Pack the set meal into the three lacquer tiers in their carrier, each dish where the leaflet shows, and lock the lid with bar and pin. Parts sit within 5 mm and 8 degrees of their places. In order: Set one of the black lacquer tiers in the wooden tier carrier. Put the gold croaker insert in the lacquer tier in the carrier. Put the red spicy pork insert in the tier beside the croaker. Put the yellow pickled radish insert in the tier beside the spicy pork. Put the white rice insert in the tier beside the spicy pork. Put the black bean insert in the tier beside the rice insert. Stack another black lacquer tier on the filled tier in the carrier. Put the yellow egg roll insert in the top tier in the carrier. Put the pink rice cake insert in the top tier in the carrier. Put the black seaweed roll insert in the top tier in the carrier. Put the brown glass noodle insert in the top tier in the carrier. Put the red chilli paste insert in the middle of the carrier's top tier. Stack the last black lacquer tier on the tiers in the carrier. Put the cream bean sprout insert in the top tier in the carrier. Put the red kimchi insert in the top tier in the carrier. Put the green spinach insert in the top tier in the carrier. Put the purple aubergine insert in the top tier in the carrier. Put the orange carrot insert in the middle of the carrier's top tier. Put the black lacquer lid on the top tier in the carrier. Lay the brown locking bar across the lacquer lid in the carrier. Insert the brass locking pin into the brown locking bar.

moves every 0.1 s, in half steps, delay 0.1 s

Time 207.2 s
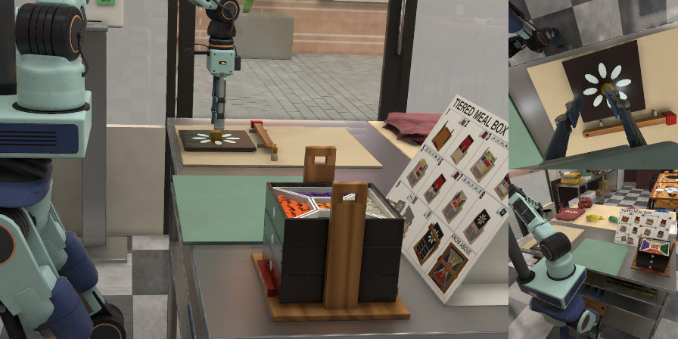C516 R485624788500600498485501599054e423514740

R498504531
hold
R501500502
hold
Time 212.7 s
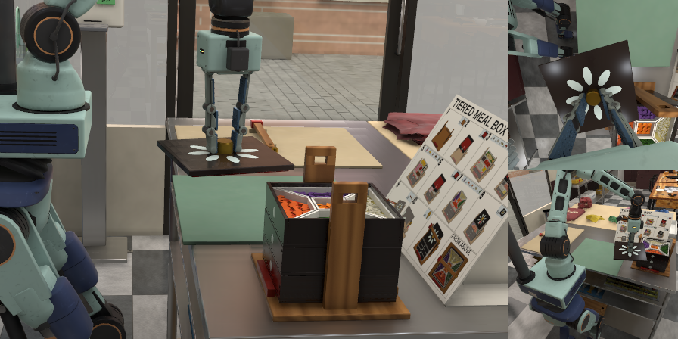C516 R494591600499600502593500536031e458484669

R533514388499514498500e560556420
R531516402498512497500e543550428
R523512430498508497500
R515506456499506498500
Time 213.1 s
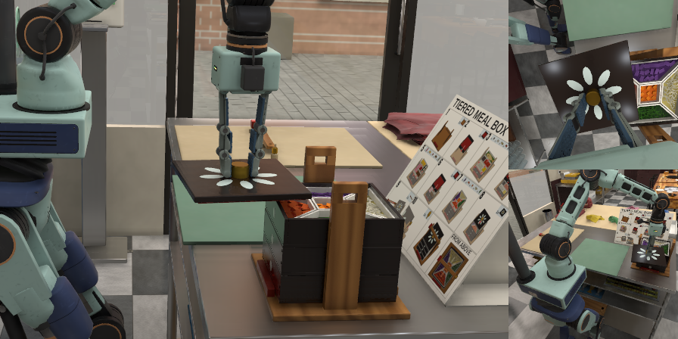C516 R501594574500600502596500527031e472497651

R507500482
hold
R501498502497500500500
hold
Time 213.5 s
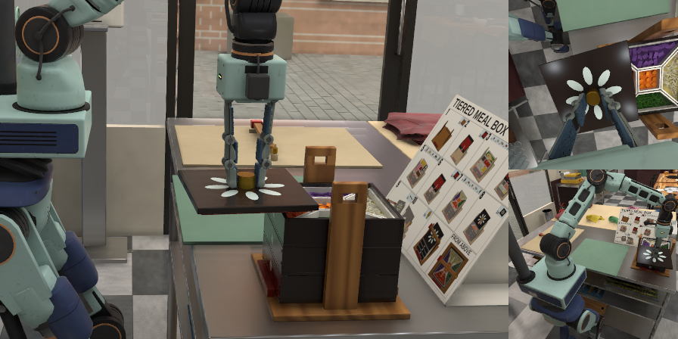C516 R503595568500600502597499524031e474500646

hold
R510498500499500498500
R523498500
R532498499
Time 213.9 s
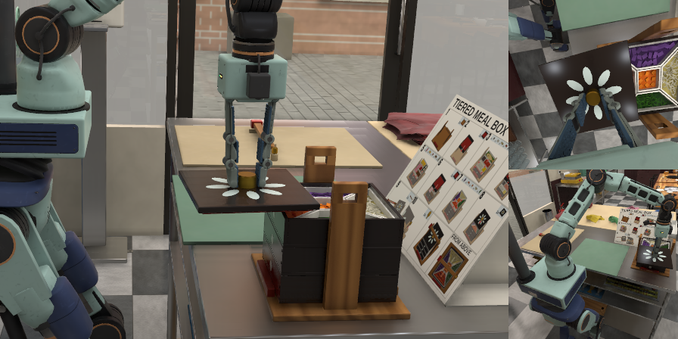C516 R504595568501600501597499524031e474500647

R535498496
R532500503499504498500
R534500512499510498500
R549500518499514498500
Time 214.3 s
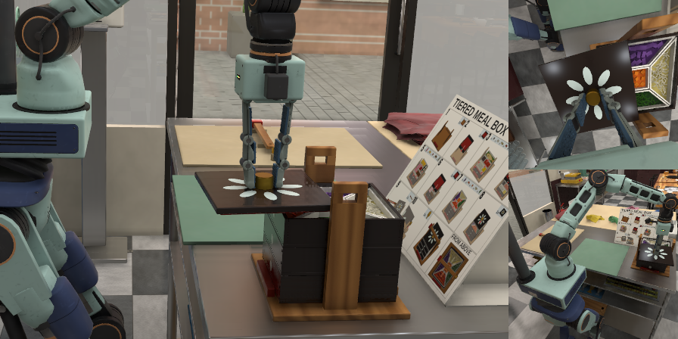C516 R511595568501600500597499523031e476503646

R566500521500514500500
R582502519
R588502517502502499500e527546490
R577502512
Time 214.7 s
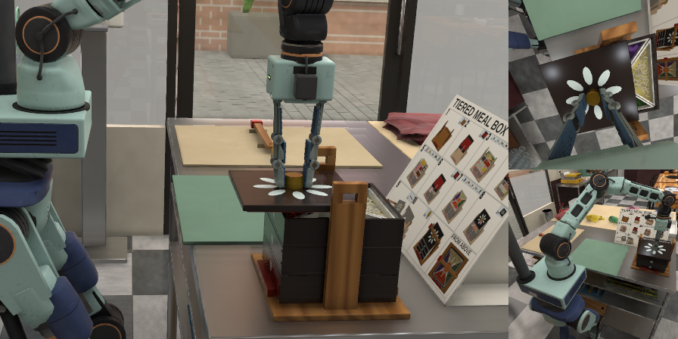C516 R524595573500600500599500514031e480508647

R560500510
R531498504
R510498503
hold
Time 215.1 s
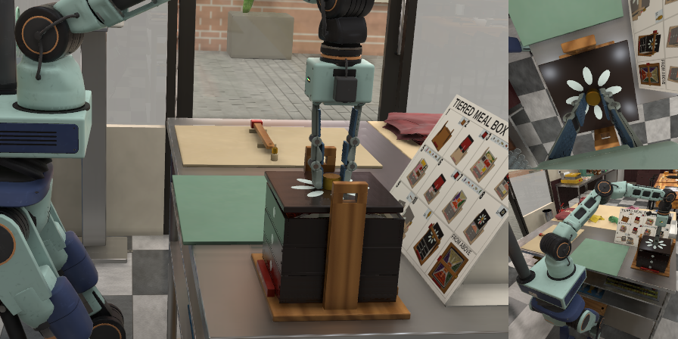C516 R537596575501600500599499514031e484516644

hold
R499502498500502500500
R499506498
R499508498
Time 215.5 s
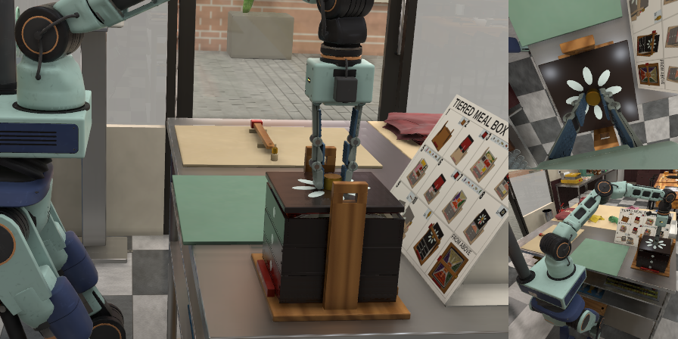C516 R537596575501600500599499514031e484516644

R500504500
R500502500
R503502500
R503502500
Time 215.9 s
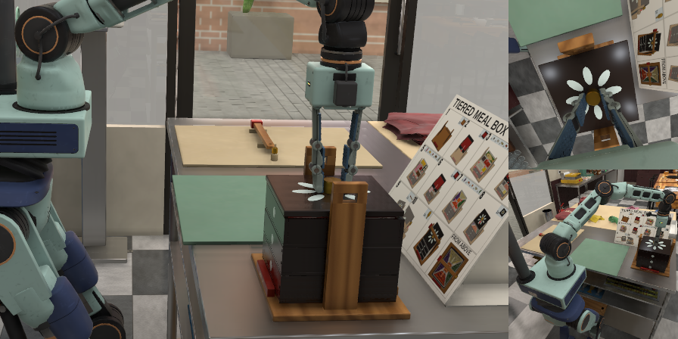C516 R538597575501600500599499513031e484516644

R503502500
R500500500
R499500498
hold
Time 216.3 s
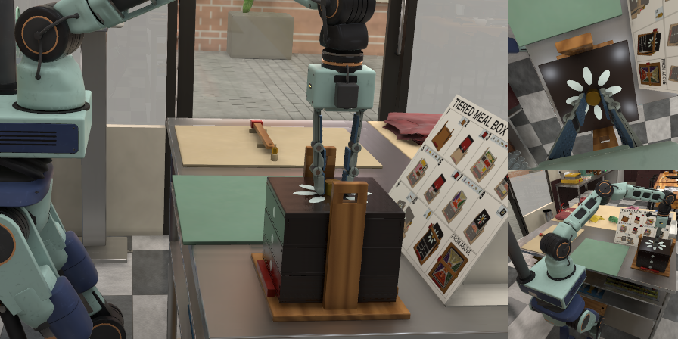C516 R538598574501600500599499513031e485517644

hold
R500502500500500500519
hold
R500500500
hold
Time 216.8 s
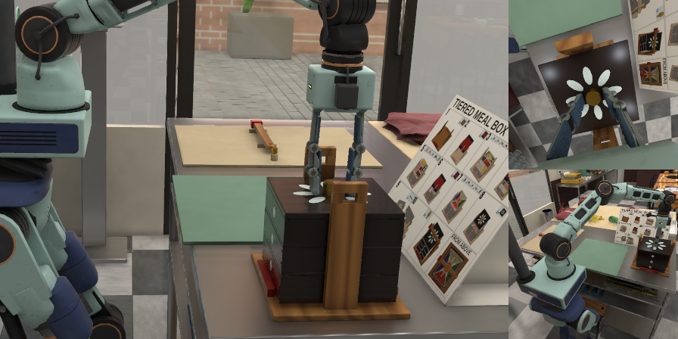C516 R538598574501600500599499513050e485517643

R500498500
R500486500
R500470503
R497450522499500498500
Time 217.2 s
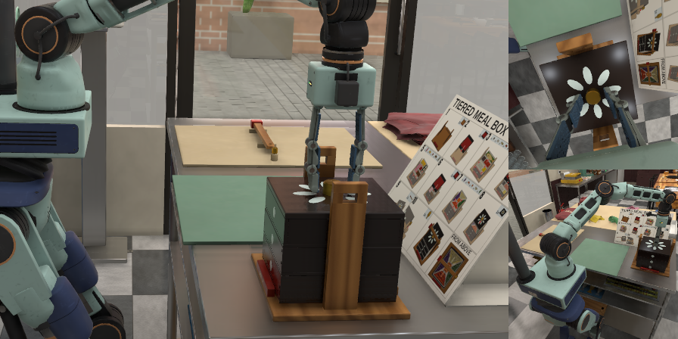C516 R538596574501600500599499513050e484517643

R496436548496500498500
R494432582494500499500
R489446606494500502500e473446600
R487468620494500502500e467454612
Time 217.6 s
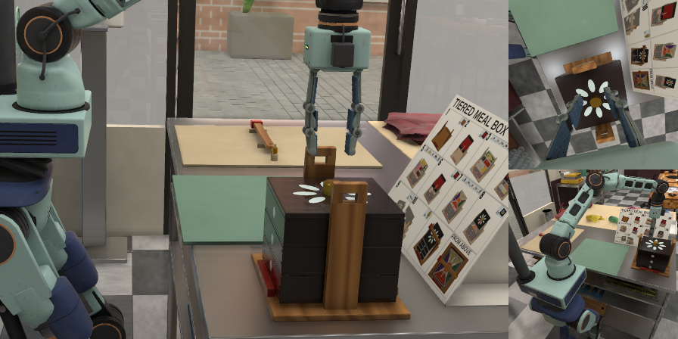C516 R537583587503600498599498513050e480507654

R487488625493500500500e461462612
R487508622493500500500e460472603
R490522623494500502500e459482596
R490530623494500502500e460490590
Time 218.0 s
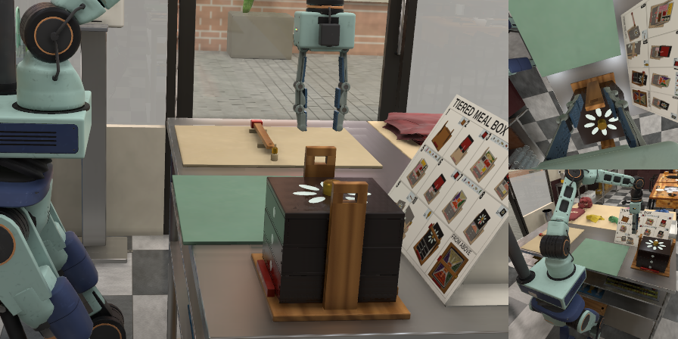C516 R534582614503600492599498513050e472498678

R488534624496500501504e459496588
R487534622494500499500
R489534621494500499500
R490534620493500500500
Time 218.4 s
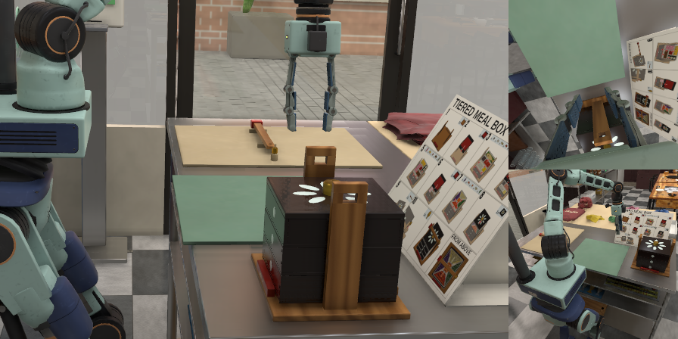C516 R532589641503599487599498513054e462496698

R489534621494500502500e458522574
R487536622496500501500e458526571
R489534621494500499500e458528567
R489534621494500499500e460530563
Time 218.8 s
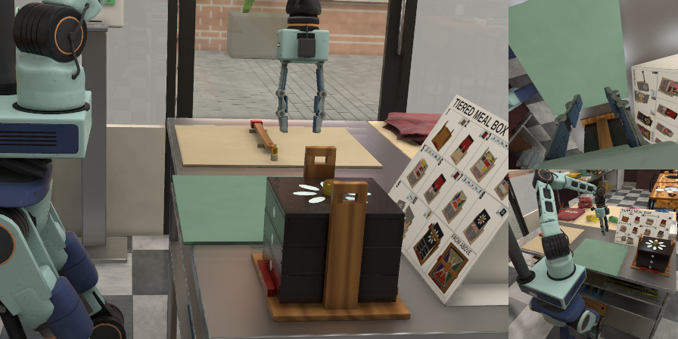C516 R529597667503598483599499513054e453500714

R488536624494500499500e462534559
R489536621494500499500e464538555
R489536618494500499500e467542550
R489536621e470546547
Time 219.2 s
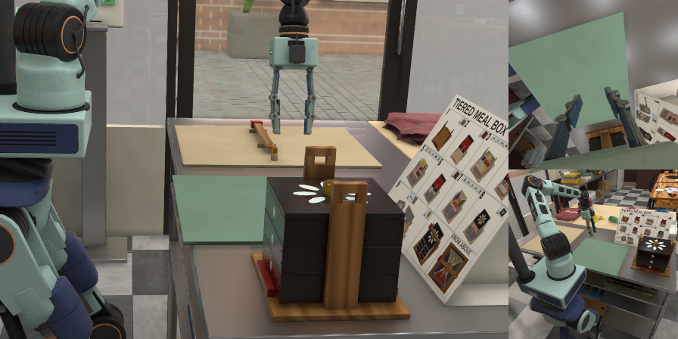C516 R527604694504597477599499513054e444508727

R489534621497500500500e474548542
R489536621494500499500
R489536621494500499500
R489534618494500499500
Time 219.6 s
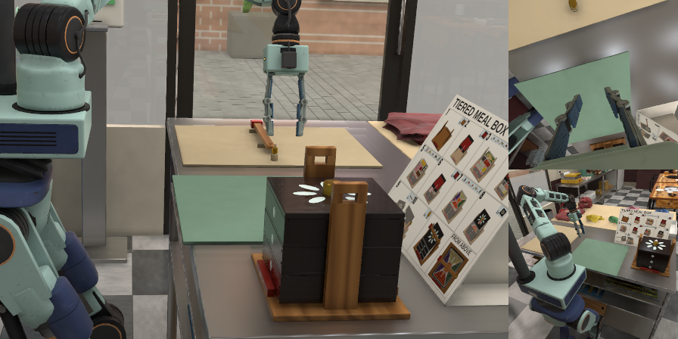C516 R525612721504596473599500513054e438519737

R489536621496500498500
R489536621496500498500
R489536621497500500500e515568516
R491534612497500500500
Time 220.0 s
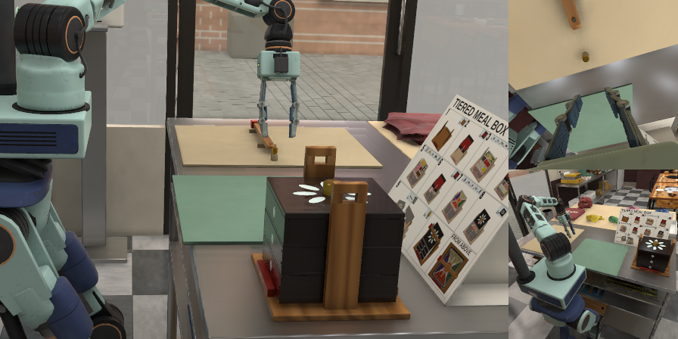C516 R522619747505595468599499513054e437531742

R493528598497500500500
R496518568
R497512540500500500500
R500506517
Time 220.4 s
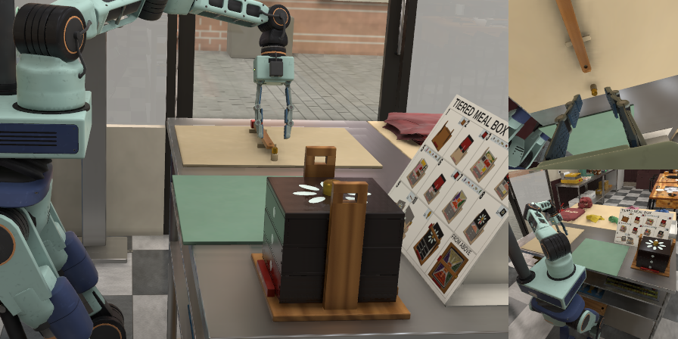C516 R520625766505594465599500513054e443544743

hold
hold
R500498500
hold
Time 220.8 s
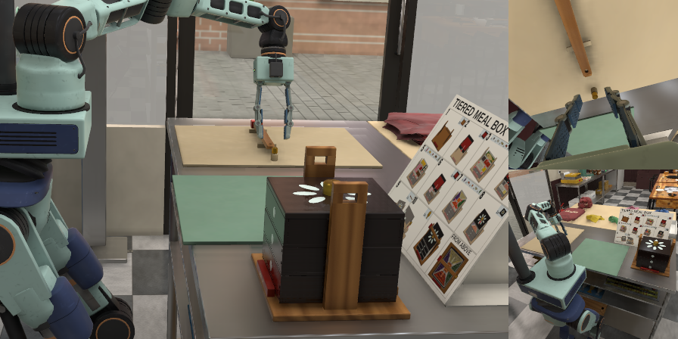C516 R520625767505594466599500513054e445546743

hold
hold
B500503500
B500508500
B500513500
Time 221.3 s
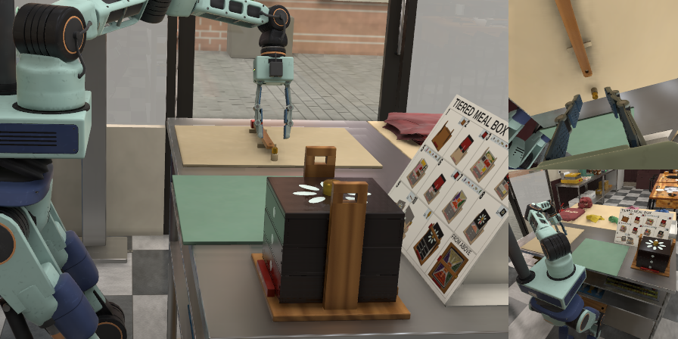C516 R520625768505594466599500513054e445546743

B500517500
B500521500
B500525500
B500527501
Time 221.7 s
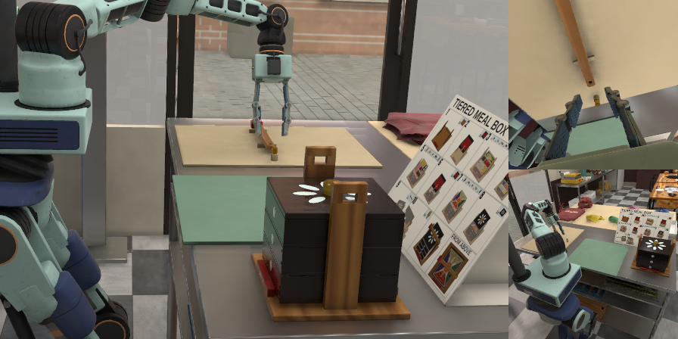C516 R519625776505594466599500513054e444546750

B500530501
B500533500
B500535500
B500536500
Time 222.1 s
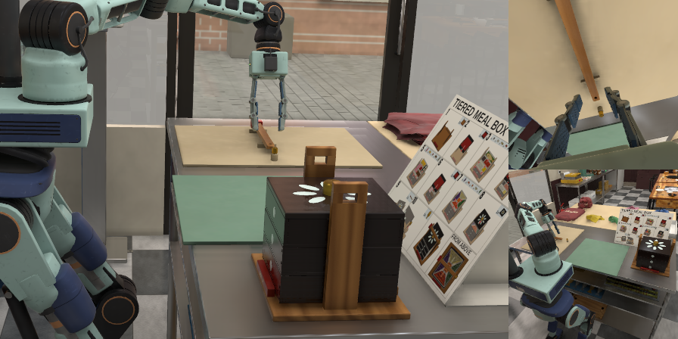C516 R517625789505594466599500513054e442546763

B500536500
B500537500
B500538501
B500538501
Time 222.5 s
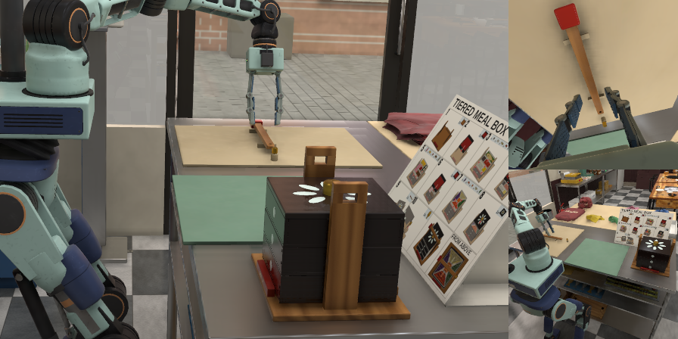C516 R515625805505594466599500513054e440546779

B500536500
B500535500
B500533500
B500530500
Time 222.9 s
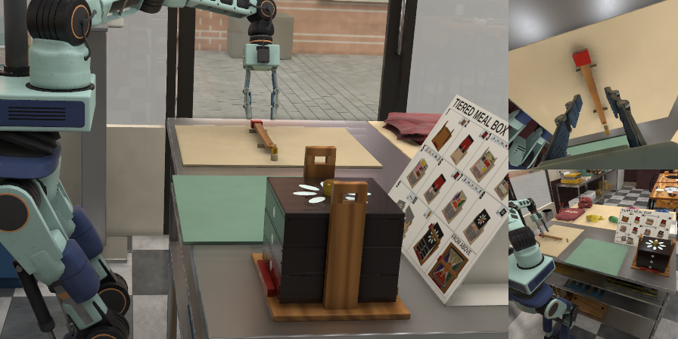C516 R513625821505594466599500513054e438546795

B500527500
B500524501
B500520501
B500517500
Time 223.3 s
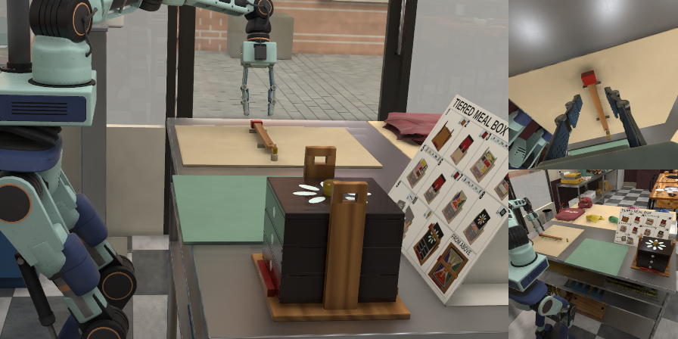C516 R511625833505594466599500513054e436546807

B500513500
B500508500
B500504500
hold
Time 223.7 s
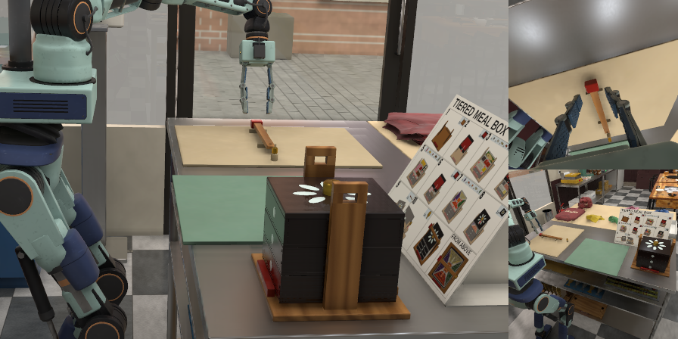C516 R510625838505594466599500513054e435546813

hold
R500514500
R498528501
R500536503
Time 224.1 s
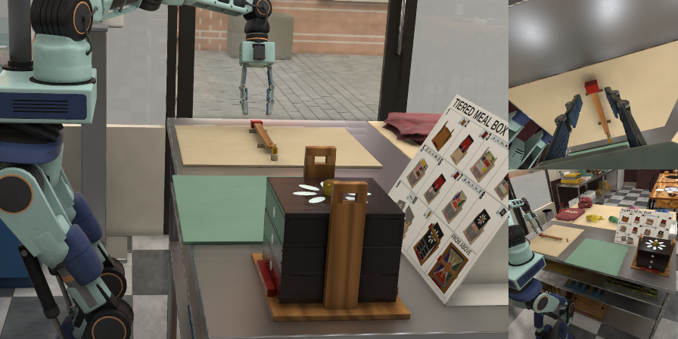C516 R510627838505594466599500513054e435546813

R500536503
R500534500
R500528500
R500514500
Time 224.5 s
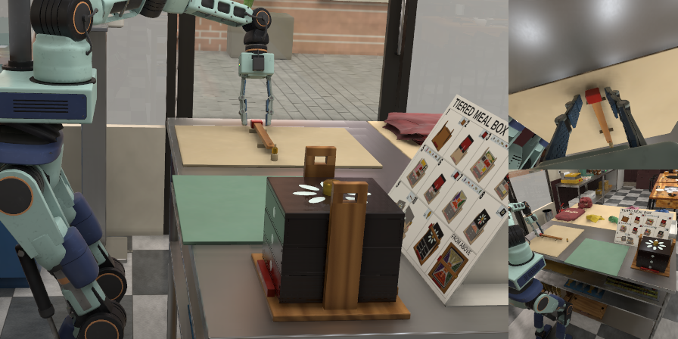C516 R510635838505594466599500513054e436551813

R500504500
hold
R500500500500500500464
hold
hold
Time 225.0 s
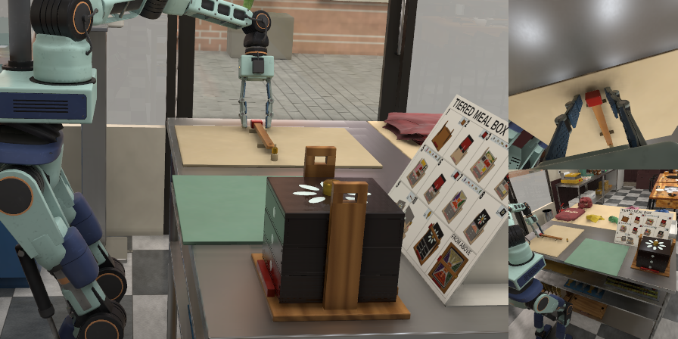C516 R510636838505594466599500513054e436552813

hold
hold
hold
hold
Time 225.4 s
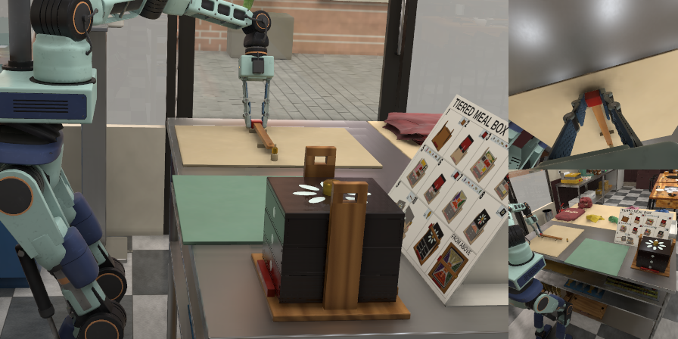C516 R510636838505594466599500513031e436552813

hold
hold
R501500502
hold
hold
R500500500
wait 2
R500486500
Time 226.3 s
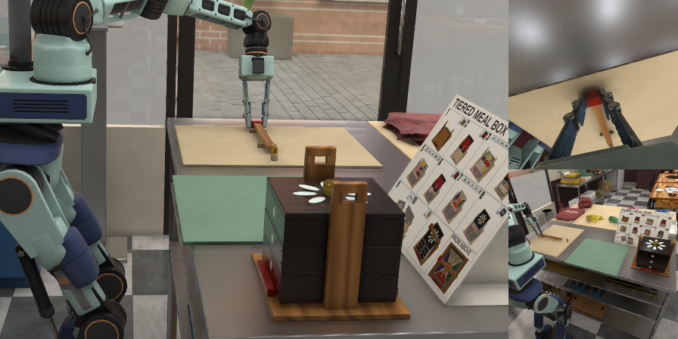C516 R510636838505594466599500513031e437552813

R500466500
R500438500
R501422492
R504436449e471444504
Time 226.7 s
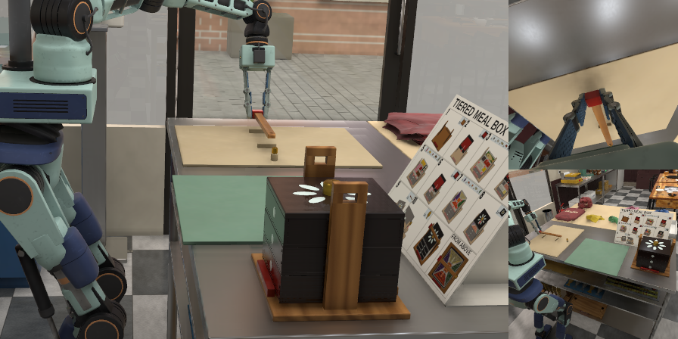C516 R511626838505594466599499513031e436547813

R508458404e458440507
R510472377498500501500e461442502
R511476372
R513478370
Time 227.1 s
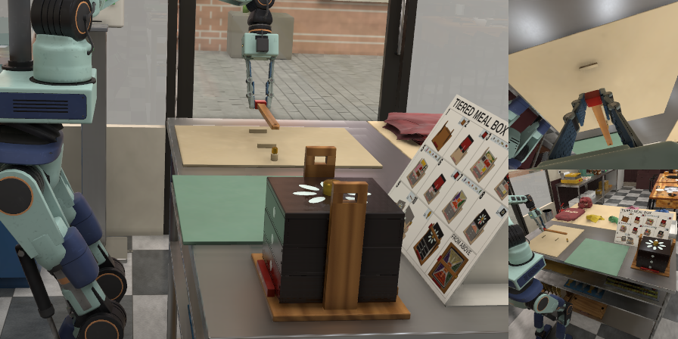C516 R512618817505594467599500513031e428534814

R511478372
R511478372e501462484
R513478370
R514480372
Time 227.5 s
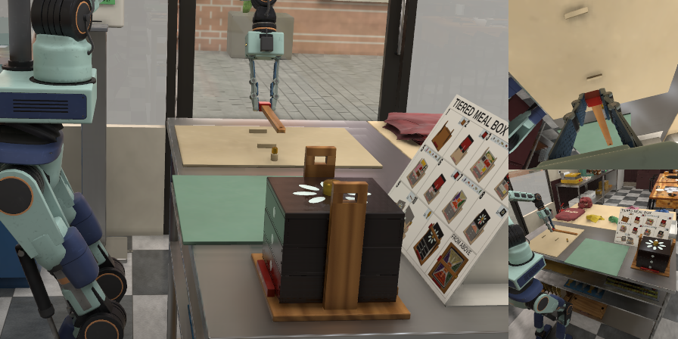C516 R514613789505594467599500513031e427523810

R513478370
R512478373e527470470
R513478370e533474468
R513480375e538474464
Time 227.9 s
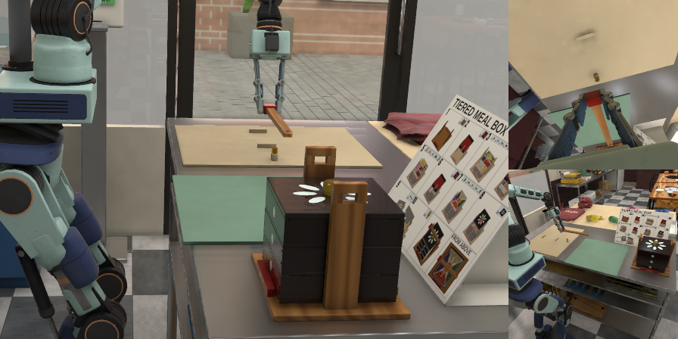C516 R517608761505594467599500513031e432515804

R513478375e542474459
R513478370e544476452
R511480372e546478448
R512480376e546480445
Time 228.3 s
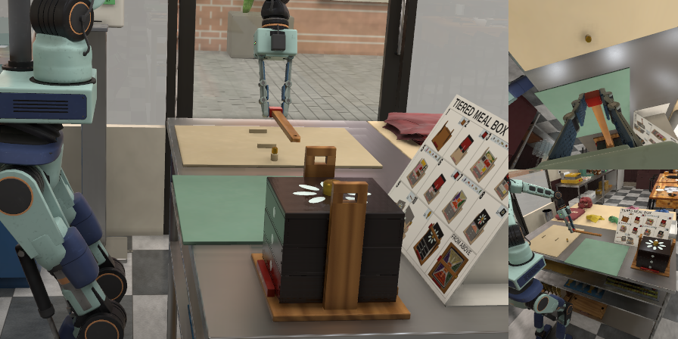C516 R520604733505594467599500513031e441509794

R511478372e548482441
R513478370e549486436
R513478370e551490432
R514480372
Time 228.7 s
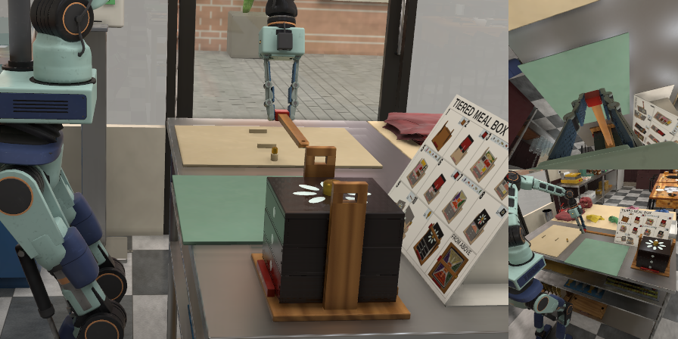C516 R522600705504594467599500513031e451505781

R512480376
R511482384
R509482398
R508486427
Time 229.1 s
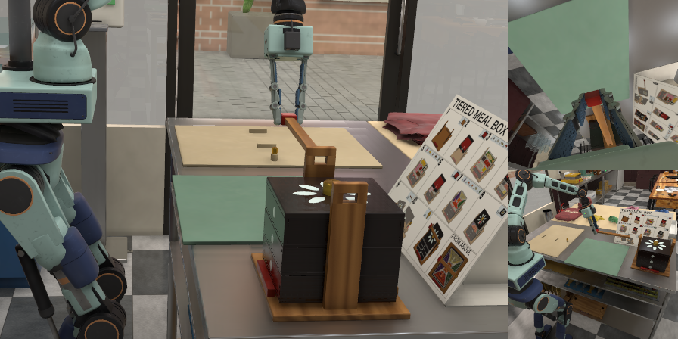C516 R524595679504594466599500513031e461503764

R505492456
R501496482
hold
R501500502
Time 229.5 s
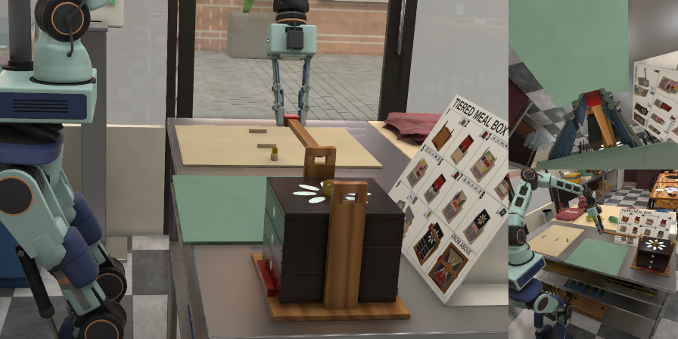C516 R525594670505594466599500513031e465503756

R501500502
hold
hold
R498502494
R496502485502500499500
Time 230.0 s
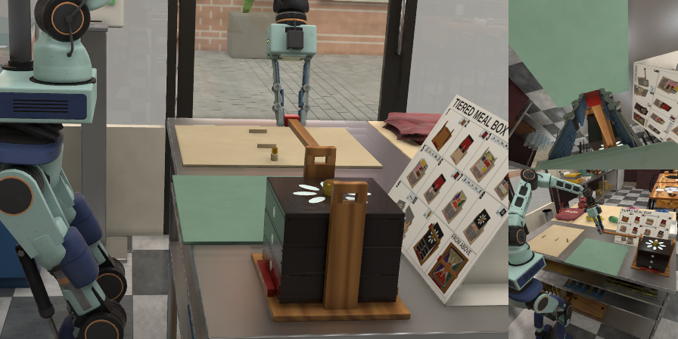C516 R525594670505594466599500513031e465503756

R499502478
R502500476e512508486
R503500478
R503500480
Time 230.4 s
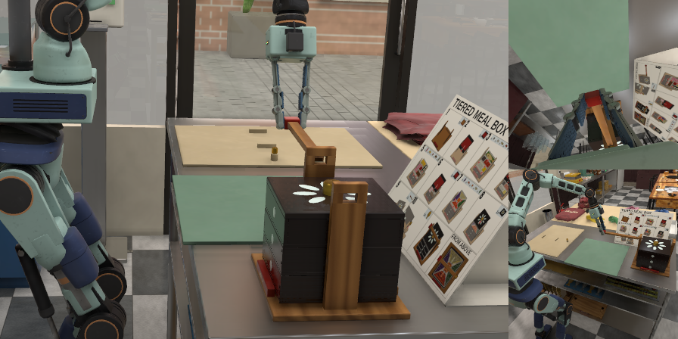C516 R525594666505594467599499513031e466504753

R500500487
hold
hold
R501498492
R503496480
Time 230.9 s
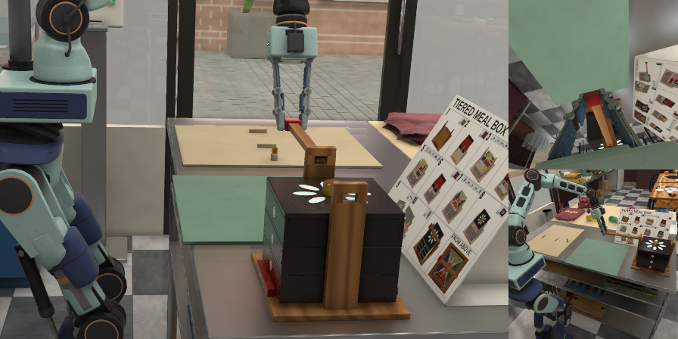C516 R525594663505594467599499513031e467504751

R505498466503500500500
R508498457
R508500441
R512500429499500498500
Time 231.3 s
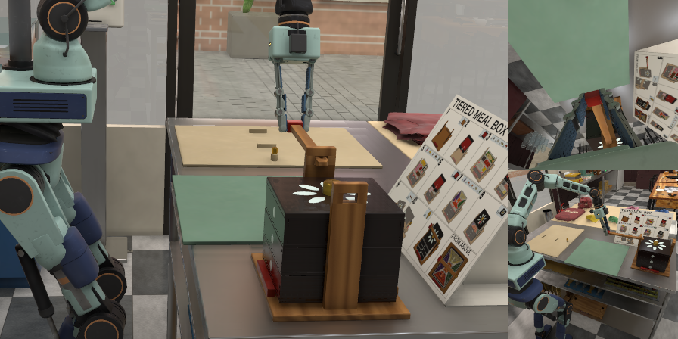C516 R526594657505595468599499513031e469505745

R513500420
R511500422
R510500423
R512500423e515532436
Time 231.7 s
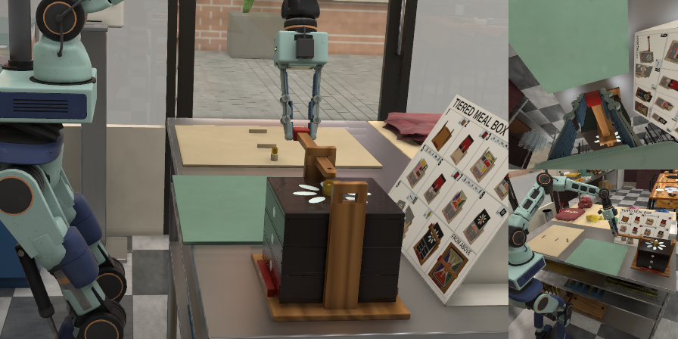C516 R528594641505594468599499513031e473510732

R512500423e512534433
R510500430e508530437
R508498444e505524446
R505500464e502516466
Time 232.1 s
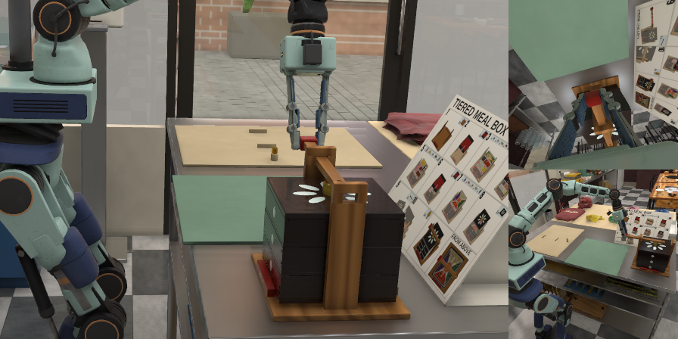C516 R531594624505594468599500513031e476517717

R502498483
hold
hold
R502500493500502500500
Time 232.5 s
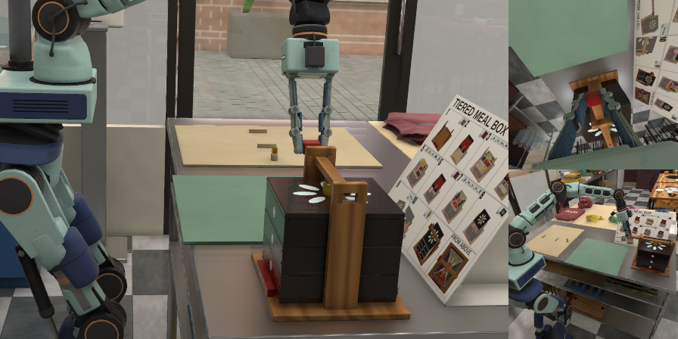C516 R531594619505594468599499513031e476519712

R505498486
R504500479
R503500478499502498500
R503500478
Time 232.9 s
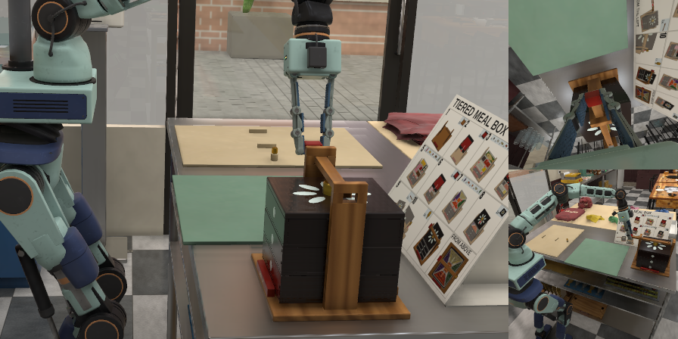C516 R532594617505595468599499512031e476521709

R503498480
R502498486
R500498493
hold
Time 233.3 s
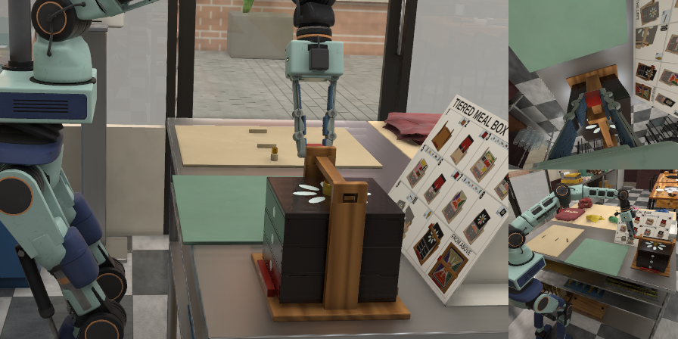C516 R533594613505594468599499512031e475523705

hold
R501498492
R502498483498500501500
R502498473
